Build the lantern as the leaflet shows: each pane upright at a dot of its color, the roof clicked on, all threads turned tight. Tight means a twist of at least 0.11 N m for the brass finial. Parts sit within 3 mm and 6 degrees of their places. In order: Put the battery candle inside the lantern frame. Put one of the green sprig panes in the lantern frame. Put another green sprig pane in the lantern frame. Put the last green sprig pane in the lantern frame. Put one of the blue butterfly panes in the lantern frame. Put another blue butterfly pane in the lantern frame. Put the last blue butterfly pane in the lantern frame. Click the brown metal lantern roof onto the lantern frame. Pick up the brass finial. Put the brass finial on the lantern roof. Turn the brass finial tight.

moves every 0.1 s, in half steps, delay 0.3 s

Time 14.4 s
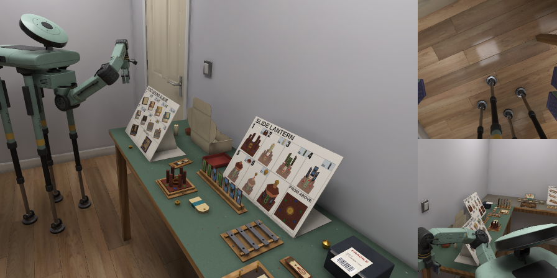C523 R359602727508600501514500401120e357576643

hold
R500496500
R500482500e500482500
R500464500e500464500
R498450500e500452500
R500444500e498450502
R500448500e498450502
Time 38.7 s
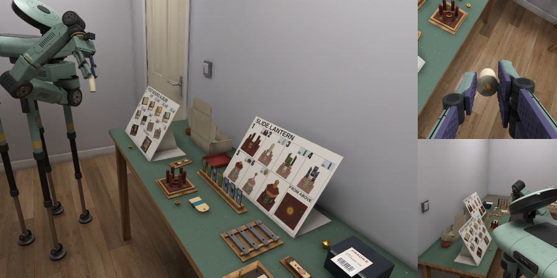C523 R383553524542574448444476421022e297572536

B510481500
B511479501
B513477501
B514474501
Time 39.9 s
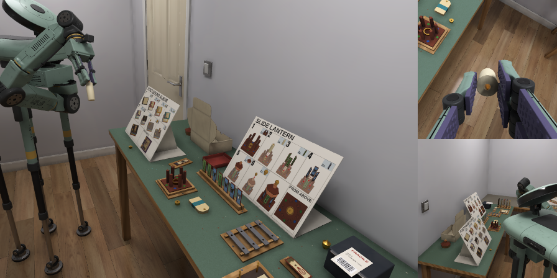C523 R394552492542574448444476421022e308572506

B523457501
B523456500
B523456500
B524455501
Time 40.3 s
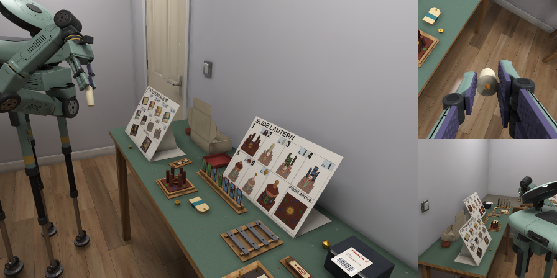C523 R401552475542574448444476420022e314572488

B525454501
B525453501
B525452501
B525452501
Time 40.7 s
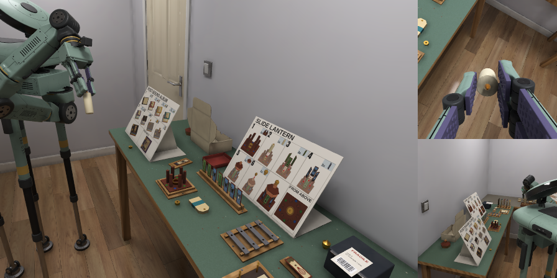C523 R408552455542574448445476420022e321572469

B526452501
B526452501
B525452501
B525451501
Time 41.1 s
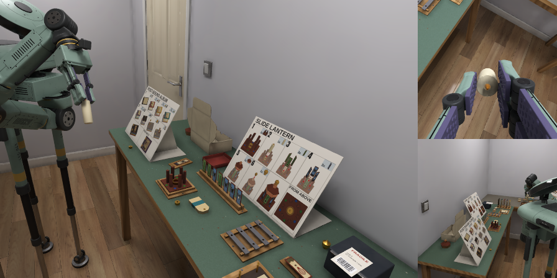C523 R415552434542574448445476420022e329572448

B526452501
B525454500
B524455500
B523455501
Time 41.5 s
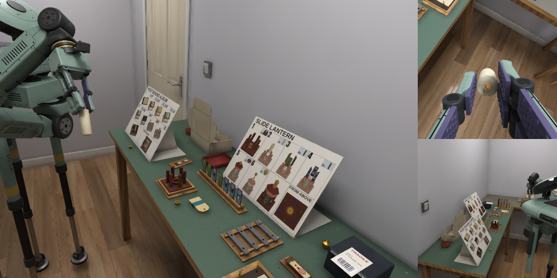C523 R423552413543574448445476420022e337572426

B523457501
B523457501
B523458501
B521460501
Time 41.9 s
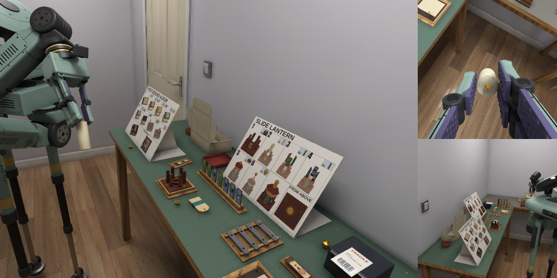C523 R431552393543574448445476420022e344572406

B520462501
B520463501
B519465500
B518467500
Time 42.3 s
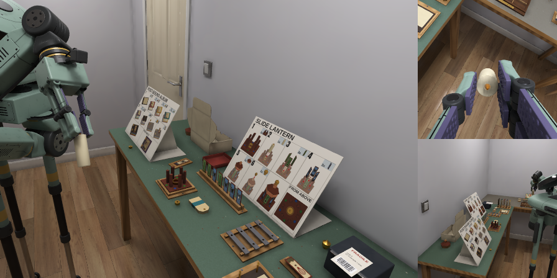C523 R438553375543574448445476420022e352572388

B516469500
B515471501
B514473501
B513475501
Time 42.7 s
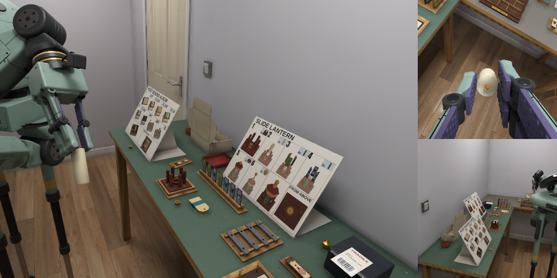C523 R444553360543574449445476420022e358572372

B512478500
B511480500
B510482500
B508485500
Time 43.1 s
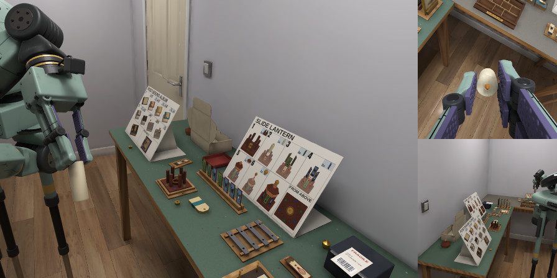C523 R448553349543574449446476420022e362572360

B506488500
B505491500
B503493501
B502496500
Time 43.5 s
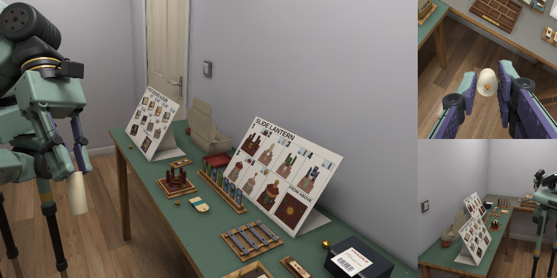C523 R451553341543574449446476420022e365572352

hold
hold
hold
hold
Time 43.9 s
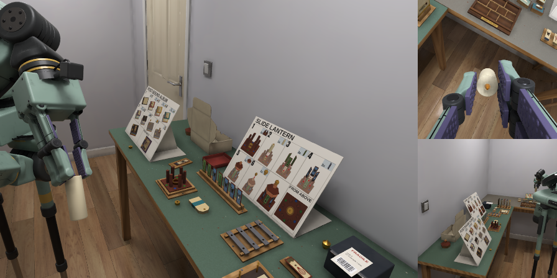C523 R452553338543574449446476420022e366572348

R500502502
R504508520501494506500e493486507
R508516541499486512500e483470514
R513524569500478518500e492464517
R515534591500472524500
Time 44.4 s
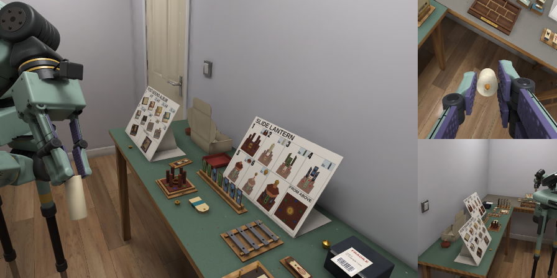C523 R452553339543574449446476420022e366572348

R518540601503468528500
R520540602503466528500e560498496
R521540606505462526500
R521540606504462524500
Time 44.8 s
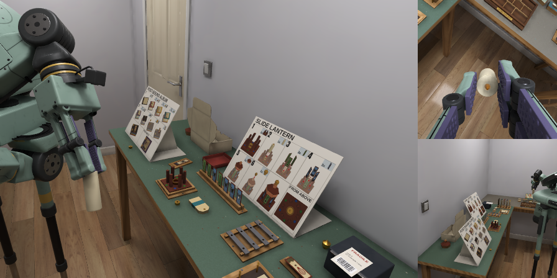C523 R454558352540579454461469413022e366566351

R519540609504462524500
R519540609504462524500
R519540607506460521500e552482517
R521542606506460521500e542476520
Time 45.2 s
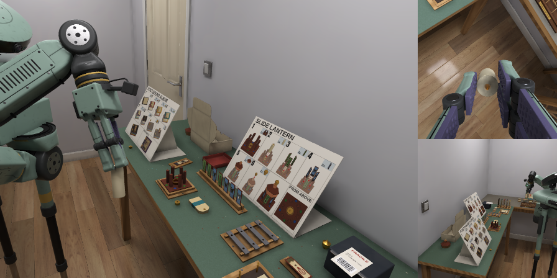C523 R458566373535587465490466406022e377565351

R519542609508460519500e550480521
R521540608508460517500
R521540606510458515500
R521540606509458513500
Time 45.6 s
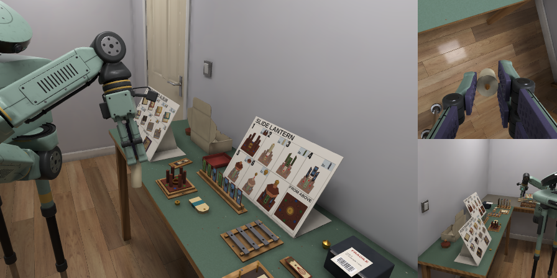C523 R462574396529593476521469407022e388561354

R521540608509456513500
R521540606511458511500
R521540608511458511500
R521540608513458509500
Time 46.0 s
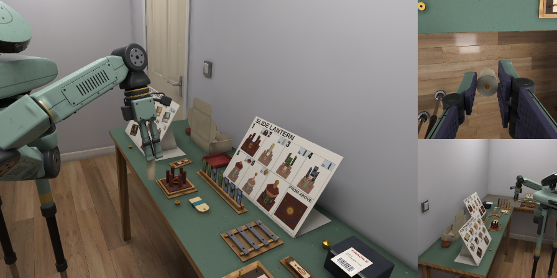C523 R466583418523597489551478417022e403560359

R521540608513458507500
R521540606513458507500
R521538606515456505500
R521538606516456502500
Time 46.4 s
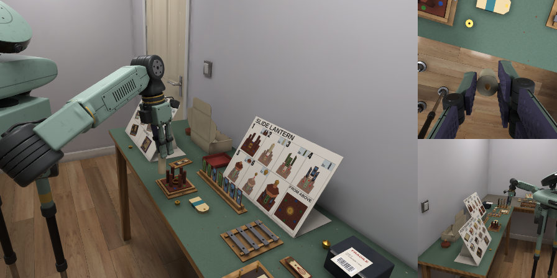C523 R470591440516599501575489435022e419563366

R521538604516460500500
R520540602514460501500
R517538587512466501500
R514536563512476499500
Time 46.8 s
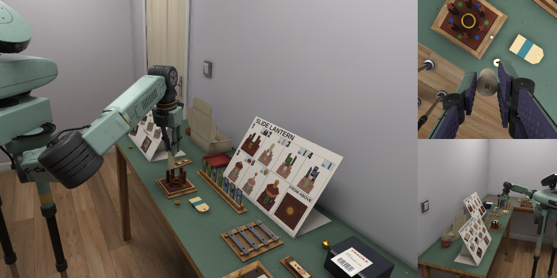C523 R474599462509599514592497460022e435569375

R507532533508488497500
R503530512
R502520502e506522497
Re504516498
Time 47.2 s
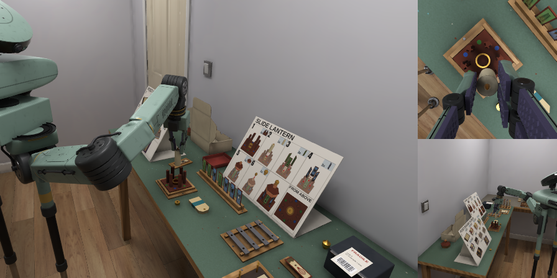C523 R477608480504597524599501483022e446577385

hold
hold
R494514503
R488532505
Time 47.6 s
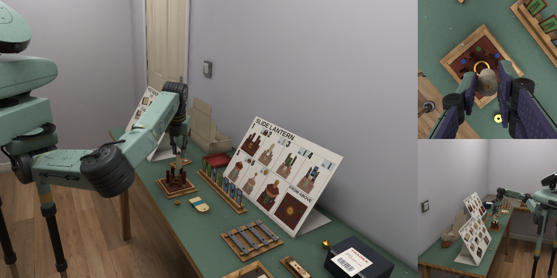C523 R478612482504597526599500485022e447581385

R487544507
R489546507
R492548503
R498544500
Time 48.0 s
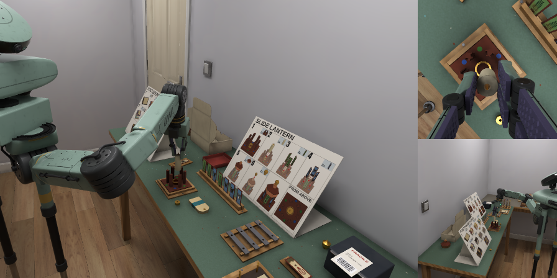C523 R477615482504597525599500485022e448582385

R500536500
R500526500
R500520500
R500516500
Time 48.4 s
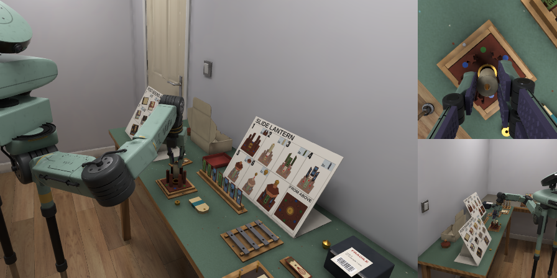C523 R475625483504597525599500485022e448586383

R500510500
hold
hold
hold
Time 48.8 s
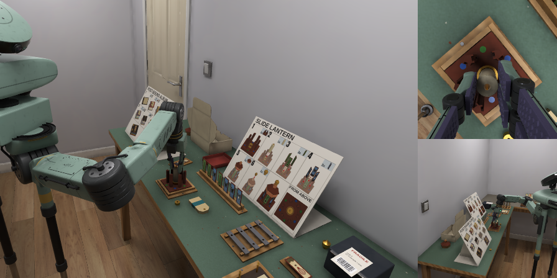C523 R475629483504597525599500485022e448589383

R500500500500500500510
hold
hold
hold
hold
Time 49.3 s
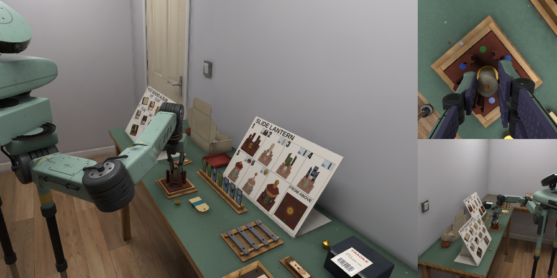C523 R475630483504597525599500485023e448589383

hold
R500490500
R500472500
R511456505498492500493
R530450515494482497500
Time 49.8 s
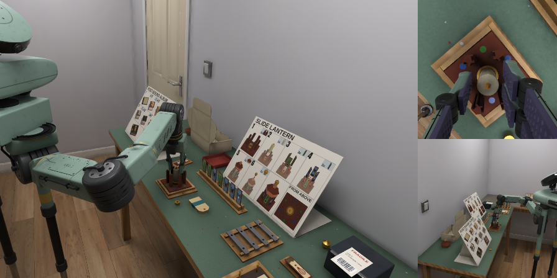C523 R475630483504597525599500485033e448589383

R557460526487468495500
R578480536481454494500
R593494543477446494500
R597500546477442494500
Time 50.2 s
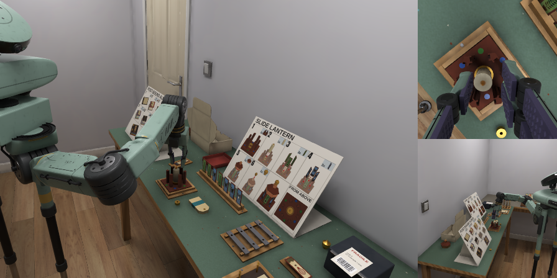C523 R478622484504597524600499491028e449585386

R591508541479446494500
R578518536481452496500
R559532526486466497500
R534544515492480499500
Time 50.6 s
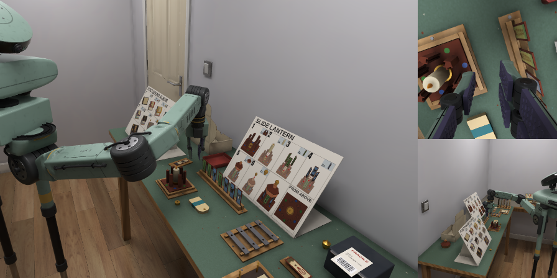C523 R495619493500599511596497527026e458581407

R517550504
R506546501
R500532500500500498500
hold
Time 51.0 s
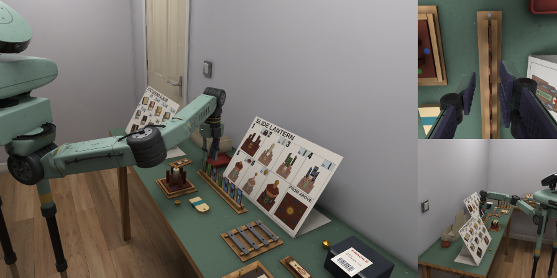C523 R507625499499600501586501551026e461583423

hold
hold
R502500500500500500474
hold
